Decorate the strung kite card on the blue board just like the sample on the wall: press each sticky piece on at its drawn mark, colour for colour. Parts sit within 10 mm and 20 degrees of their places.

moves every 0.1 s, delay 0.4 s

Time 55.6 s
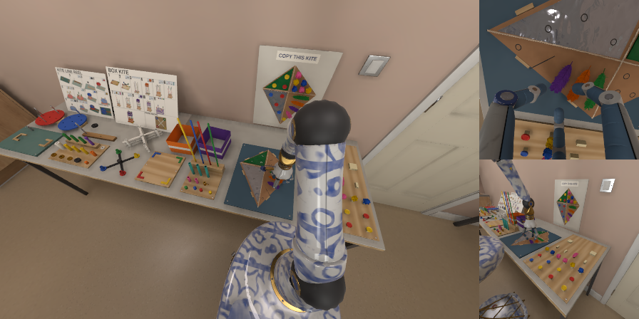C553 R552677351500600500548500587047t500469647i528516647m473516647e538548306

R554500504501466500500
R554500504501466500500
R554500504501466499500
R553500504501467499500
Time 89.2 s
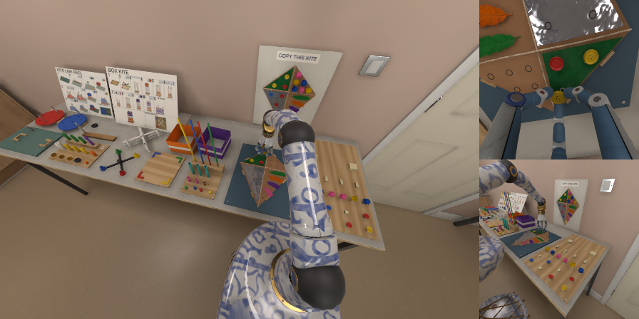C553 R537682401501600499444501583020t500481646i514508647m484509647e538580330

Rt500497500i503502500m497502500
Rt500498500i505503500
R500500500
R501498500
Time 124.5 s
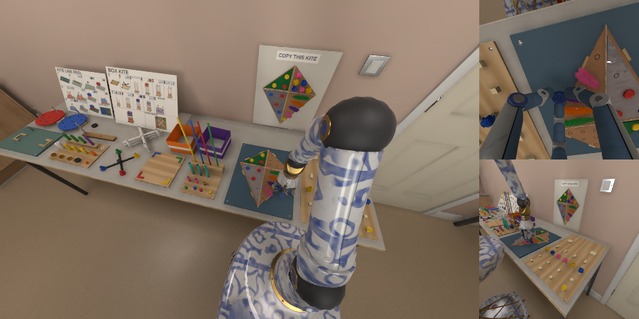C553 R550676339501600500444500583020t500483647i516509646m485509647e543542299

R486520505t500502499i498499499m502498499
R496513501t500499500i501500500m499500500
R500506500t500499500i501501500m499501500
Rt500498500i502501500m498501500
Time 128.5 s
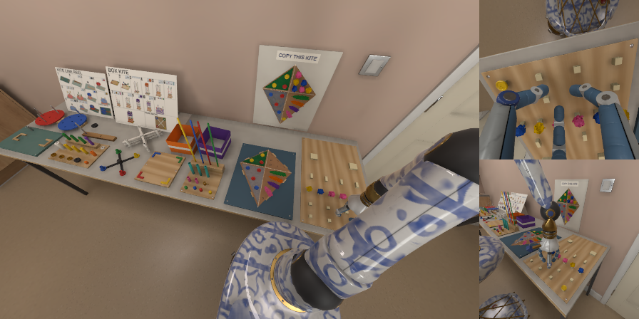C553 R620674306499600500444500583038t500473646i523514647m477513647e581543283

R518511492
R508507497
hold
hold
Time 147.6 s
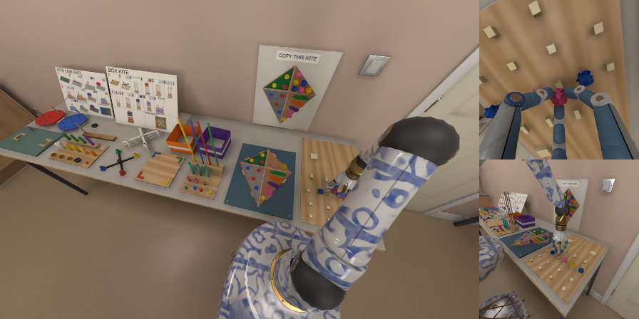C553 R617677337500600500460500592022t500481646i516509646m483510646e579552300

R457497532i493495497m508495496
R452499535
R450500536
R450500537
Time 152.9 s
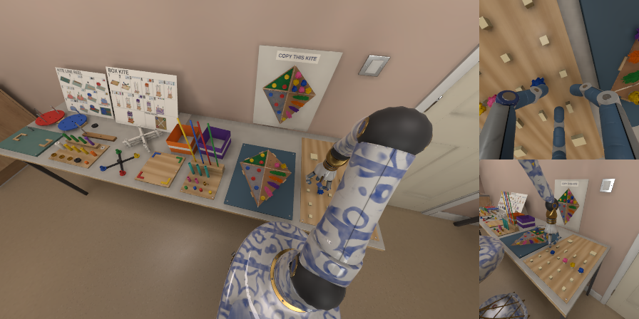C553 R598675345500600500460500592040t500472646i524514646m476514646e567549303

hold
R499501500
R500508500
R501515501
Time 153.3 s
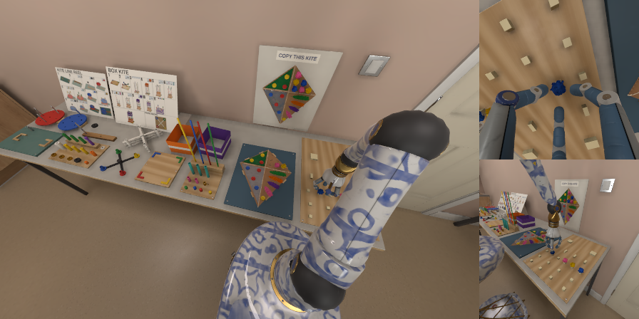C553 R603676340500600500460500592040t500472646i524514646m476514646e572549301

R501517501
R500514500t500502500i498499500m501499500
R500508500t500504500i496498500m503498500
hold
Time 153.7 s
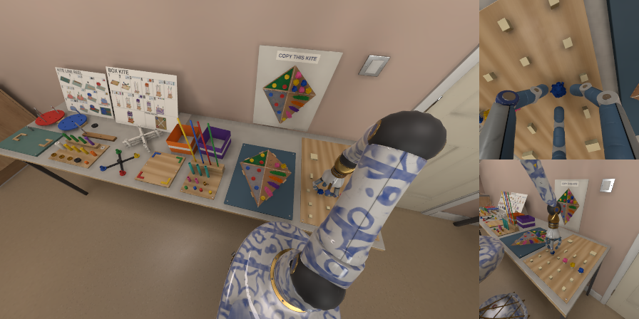C553 R603679340500600500460500592040t500472646i524514646m476514646e573550302

R500500500t500504500i496498500m503498500
Rt500504500i496498500m503498500
Rt500504500i496498500m503498500
Rt500504500i496498500m503498500
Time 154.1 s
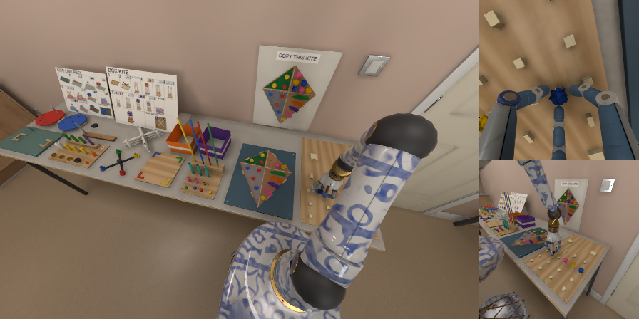C553 R604684340500600500460500592035t500474646i522513646m478513646e575554305

Rt500504500i496497500m503498500
Rt500504500i501500500m499501500
Rt500501499i496498498m503499499
Rt500504498i492495496m508496497
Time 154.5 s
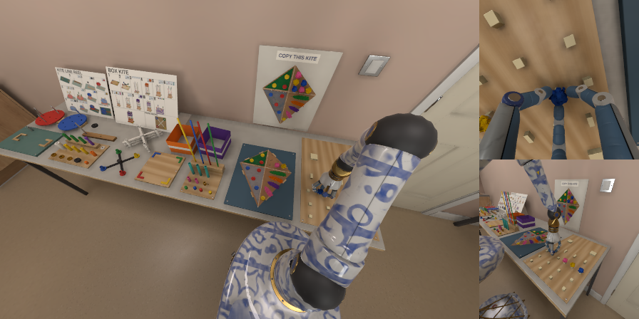C553 R604684340500600500460500592026t500480646i518511647m481511646e575554305

Rt500506497i489494495m511494496
hold
Rm508496496
R500498500
R500492500i491496496
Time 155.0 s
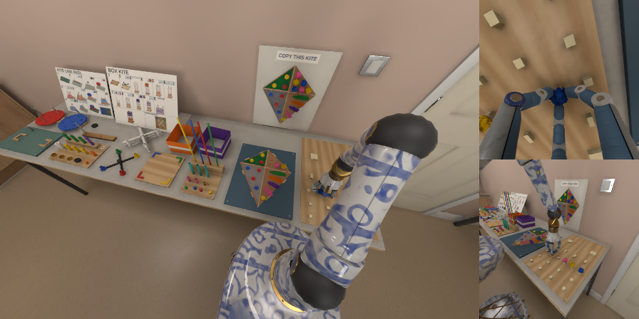C553 R604684340500600500460500592024t500481646i517510646m482510646e575554305

R500486500
R500484500
R500486500
R500492499
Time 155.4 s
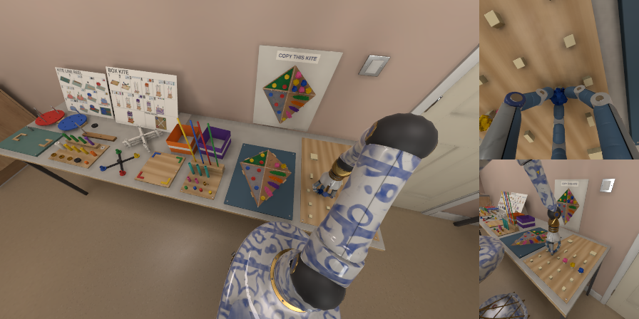C553 R604683340500600500460500592022t500481646i516509646m483510646e575554304

R500497500
hold
hold
R494495504
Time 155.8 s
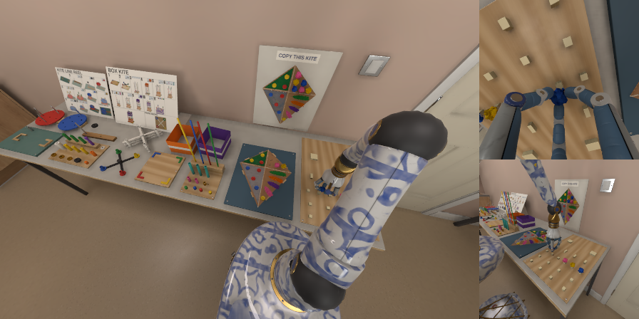C553 R604677340500600500460500592022t500481646i516509646m483510646e573550302

R487490510e486495501
R475491518e480497506
R466494526
R458497532
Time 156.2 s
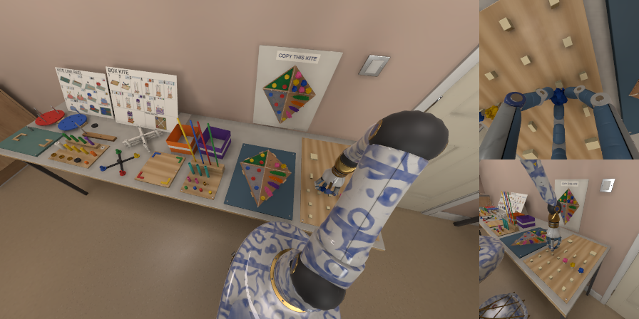C553 R603677340500600500460500592022t500481646i516509646m483510646e573550301

R454499535
R452500537
R452500536t500506497i492495496m507495497
R451500536
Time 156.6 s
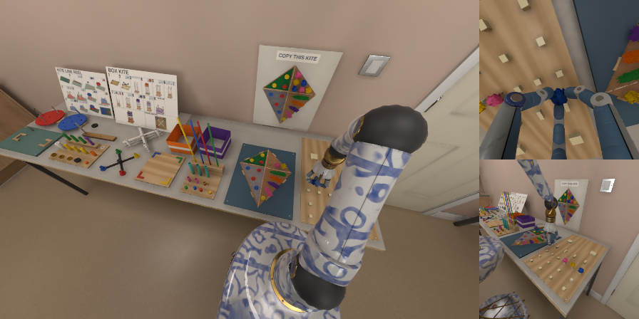C553 R592673349500600500460500592022t500481646i516509646m483510646e565549303

R452500536
R453501536
R454504535
R462514528
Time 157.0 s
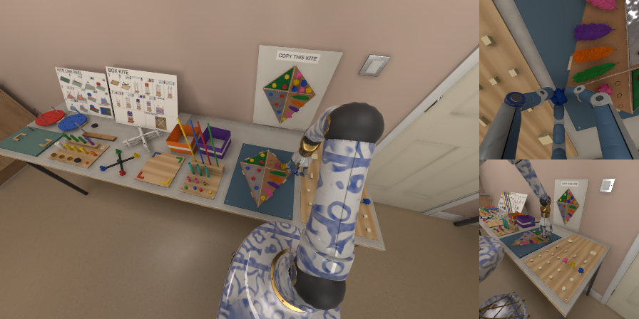C553 R571673365500600499460501592022t500481646i516509646m483509646e554552310

R474524520
R487526510
R496522503
R501515500
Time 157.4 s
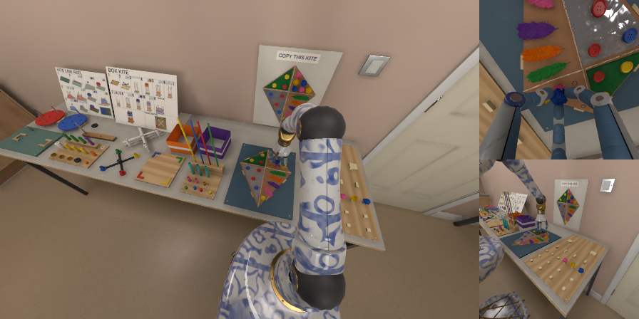C553 R551674381500600499460501592022t500481646i516509646m482509646e544559318

R502509499
hold
hold
R500500500
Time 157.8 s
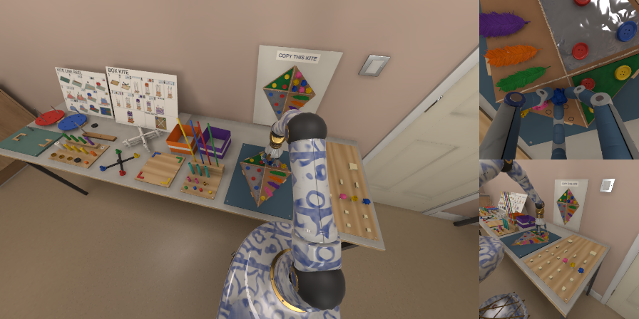C553 R545685385500600500460501591022t500481646i516509646m482509646e540568324

hold
hold
hold
R500500500
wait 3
Rt500504498i495497498m505497498
Rt500501499i499499499m501499499
Rt500499500i501500500m499500500
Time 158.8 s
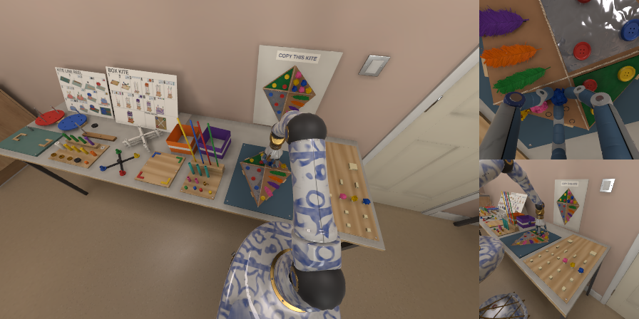C553 R546685385500600500460500591023t500480645i517509646m482509646e541569324

Rt500499500i501501500m499501500
Rt500498500i501501500m499501500
Rt500498500i502501500m498501500
Rt500497500i502501500m498502500
Rt500498500i502501500m498501500
R500497500i502502500m499501500
R500489500t500498500i502502500
R504481497t500496501i504503501m497502501
R518476490500499500500t500496501
R533475483500498500500
R547484476500497500500
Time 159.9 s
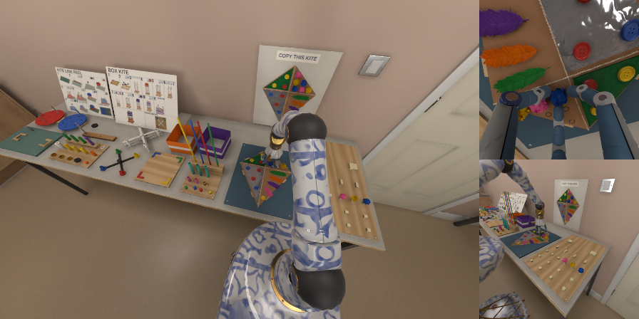C553 R546685385500600500460500592031t500477646i520511646m479511646e541568324

R555494471500497500500i501500500m499501500
R558499470500497500500
R558499469499497500500m500501500
R557500470499497500500
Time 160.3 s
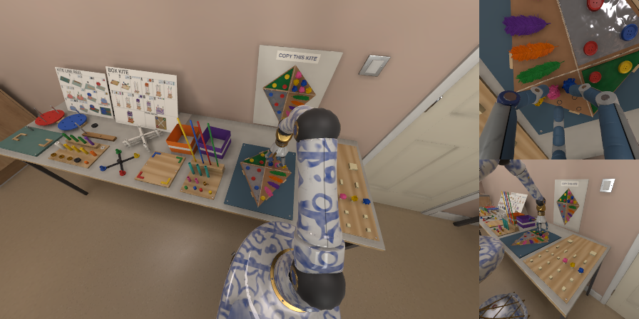C553 R553676381500600501458499591038t500473646i523514647m476513647e545561319

R557500470500496499500
R558500469500496499500
R558499469500497500500
R558500469499497500500
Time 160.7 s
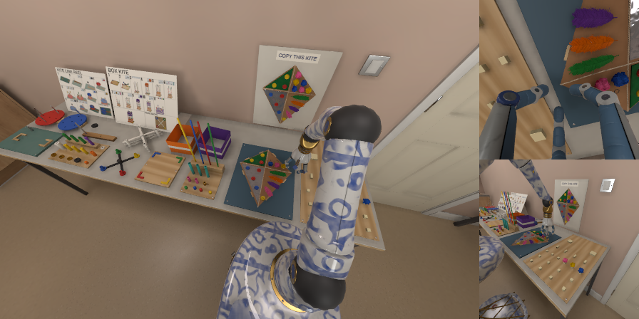C553 R577674368500600501454499589039t500473647i524514647m476514647e558555312

R558500469499497499500
R558500470500497499500e527505487
R558500470500497500500
R558500469500497500500
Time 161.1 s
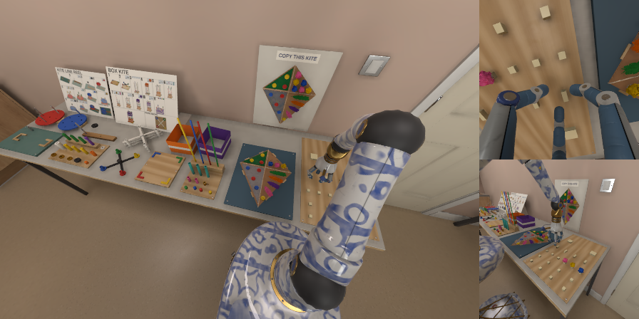C553 R602674354500600501449499586039t500473647i524514647m476514647e573553305

R557500470500497499500
R551500473500497499500
R543502477
R531504484500499499500
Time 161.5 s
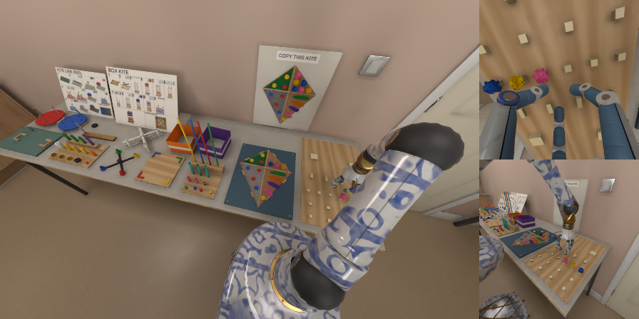C553 R628674340500600500445500584039t500473647i524514647m476514647e586556299

R519505490
R509503496
R502501499
hold
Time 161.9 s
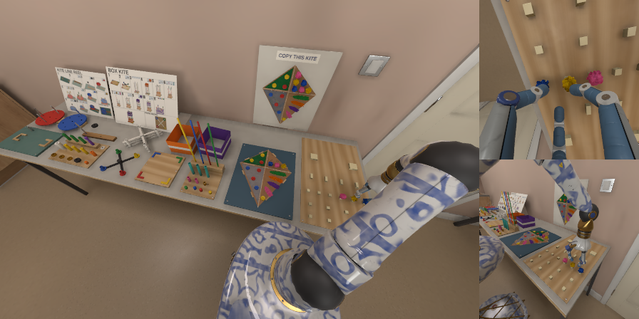C553 R650675328500600500442500581039t500473647i524514647m476514647e598561293

hold
R501508502
R502515503
R501517502
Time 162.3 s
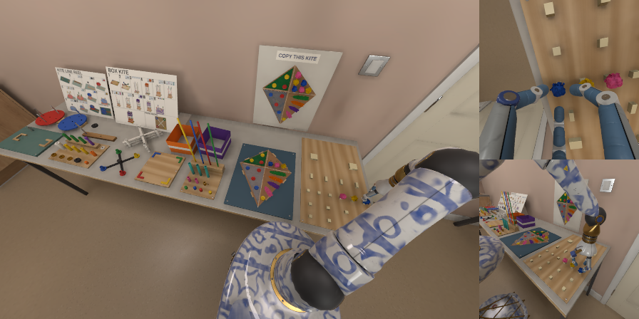C553 R655676326500600500441500581039t500473647i524514647m476514647e601564292

R500515500t500503500i497498500m503498500
R500509500t500505500i495497500m505497500
Rt500505500
Rt500505500i495497500m505497500
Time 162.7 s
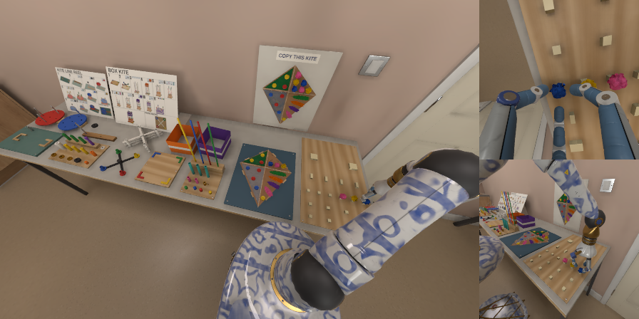C553 R656679326500600500442500581039t500473647i524514647m476514647e602566293

Rt500505500i495497500m505497500
Rt500505500i495497500m505497500
Rt500501500i498499499m501499499
Rt500503498i495497497m506497497
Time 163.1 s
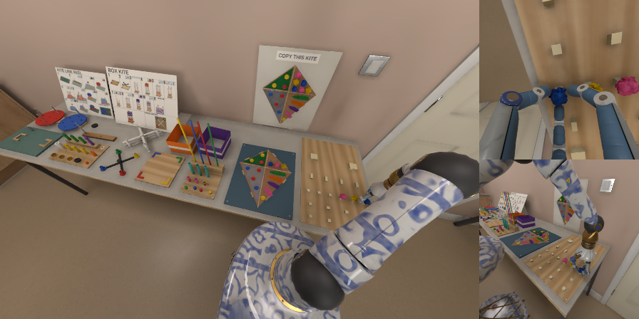C553 R656684327500600500442500581031t500477647i520512647m480512647e603568293

Rt500507497i491495495m510494495
Rt500508497i490494495m511494495
Rt500506497i492496496m509495496
Rt500504498i493496497m507496497
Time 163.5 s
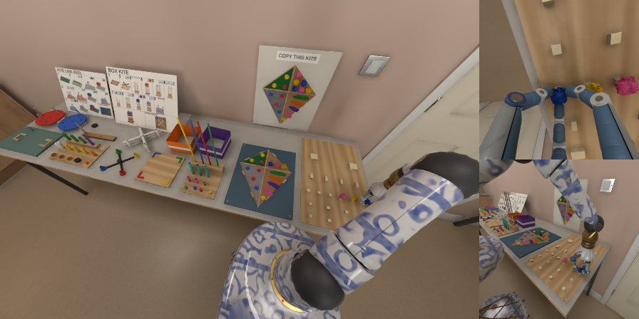C553 R656684327501600500442500581025t500480647i518510647m481511647e603568293

R500498500m506496497
R500492500i493497497
R500486500
R500484500
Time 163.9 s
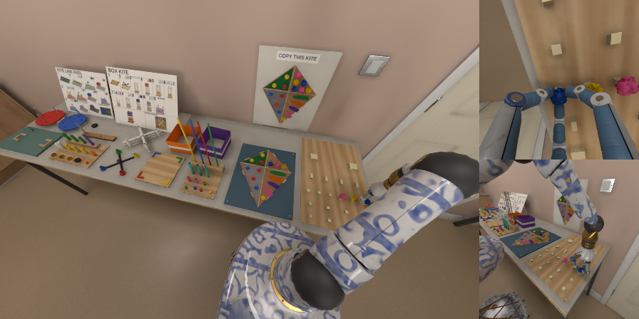C553 R656684327500600500442500581023t500481646i517509646m483510647e603568293

R500486500
R500491500
hold
R500500500
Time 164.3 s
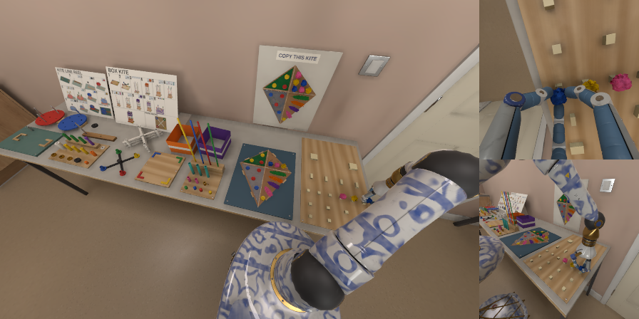C553 R656680327501600500442500581023t500480646i517509646m483510646e602566293

hold
R499499501
R494495504
R486490509
R473490518
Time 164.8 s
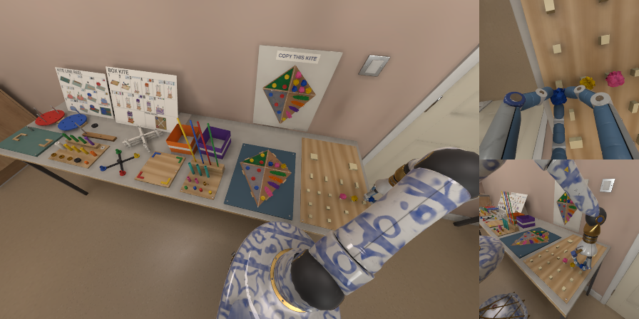C553 R656677327500600500442500581023t500480646i517509646m483509646e601564292

R462494525500500501500
R454497530
R450499532
R448500534e471493519
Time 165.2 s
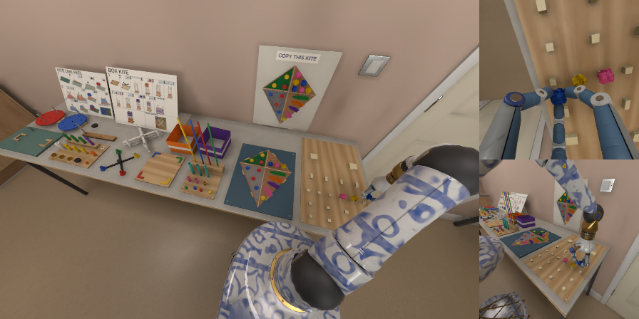C553 R651674330501600500442500581023t500480646i517509646m483509646e599562293

R448500534
R448500534t500505498i494496497m507497497
R448500534
R448499534
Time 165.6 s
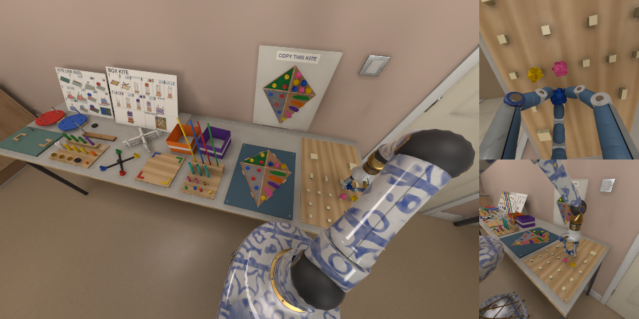C553 R631673343500600500442500581023t500481646i517509646m483509646e589558298

R448499533
R448500534
R448500534
R449500533
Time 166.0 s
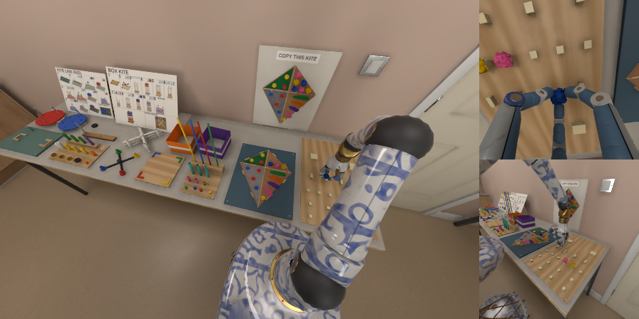C553 R609673358500600500442500581023t500481646i517509646m483510646e577556306

R449500533
R448500533
R449502533
R457512528
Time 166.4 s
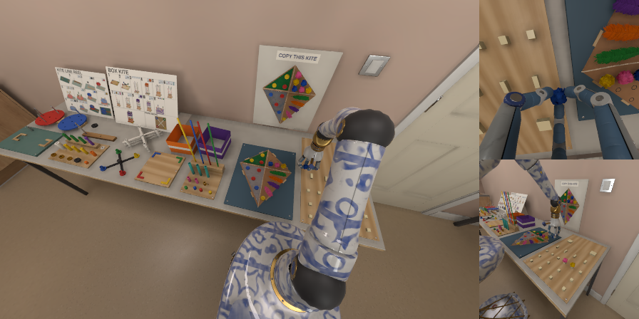C553 R586673373500600500442500581023t500481646i517509646m483510646e565558313

R467522522
R482526512i492496497
R494524504t500506497i491496496m508496496
R500517500t500507497i490495496m509495496
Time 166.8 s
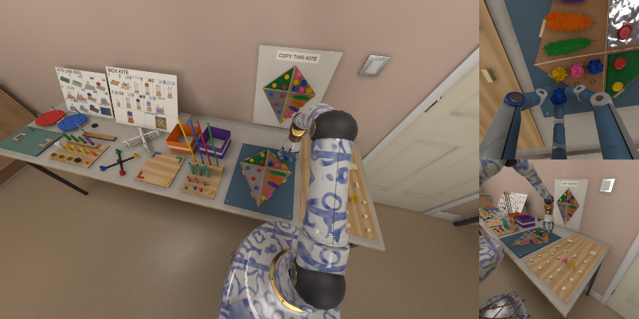C553 R564674387500600500442500581023t500481646i517509646m483510646e554564320

R501510500t500505498i494497497m506497497
R500504499
Ri493496497
Rt500505498i492496497m508496497
